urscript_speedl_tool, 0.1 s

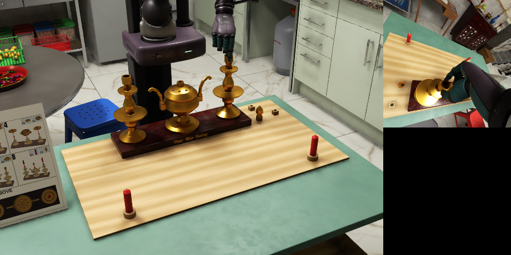R 110 547 1418, 0 100 0, -6 0 -100, 13, tips 13 26 125, 17 64 125, 6 45 69, -10 42 62, -21 40 56. Base. Camera 809, -1 50 86, 100 3 0

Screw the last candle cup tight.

speedl(in_tool([0.000, 0.000, 0.000, 0.00, 0.00, 0.00]), a=5)
rq_move(226)
set_thumb([-0.022, -0.104, 0.020])
set_index([-0.017, 0.098, 0.025])
set_middle([0.000, 0.000, 0.000])
set_ring([0.000, 0.000, 0.000])
set_little([0.000, 0.000, 0.000])
set_base([0.000, 0.000, 0.00])
